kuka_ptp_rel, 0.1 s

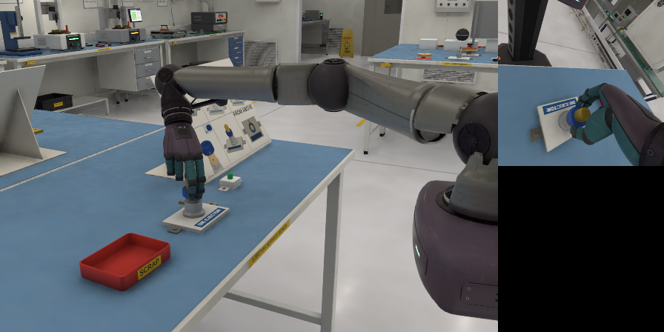R joints 45 87 84 41 -52 109 -120, 586 -185 69, 0 0 -100, -51 86 0, 37, tips 14 21 124, 24 72 126, 6 73 126, -10 43 56, -22 42 51. Torso joints 651. Base. Camera 232 711 444, 24 -92 -32, -97 -25 -1

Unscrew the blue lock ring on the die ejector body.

PTP_REL {A1 1.13, A2 0.00, A3 0.24, A4 1.32, A5 0.76, A6 -1.67, A7 2.89}
GRIP(39.1)
SET_thumb({thumb_x 0.0, thumb_y -2.2, thumb_z 0.0})
SET_index({index_x 0.0, index_y 1.1, index_z 0.0})
SET_middle({middle_x 0.0, middle_y 3.1, middle_z 0.1})
